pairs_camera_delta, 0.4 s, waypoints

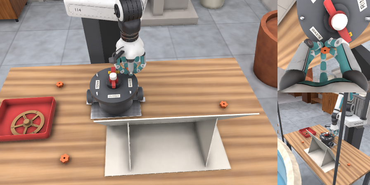R -31 -88 846, -1 65 76, -6 -76 64, 22, tips 0 -16 145, 17 -7 144, 13 18 146, -12 14 145, -15 -5 145. Camera 724, 1 -65 -76

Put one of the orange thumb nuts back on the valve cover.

position x=+0 y=+6 z=+7 rotation rx=+0.0 ry=+0.0 rz=+0.0 grip=-15 thumb thumb_x=-1 thumb_y=+17 thumb_z=-11 index index_x=-21 index_y=+12 index_z=-15 middle middle_x=-18 middle_y=-25 middle_z=-20 ring ring_x=+19 ring_y=-17 ring_z=-16 little little_x=+26 little_y=+4 little_z=-18
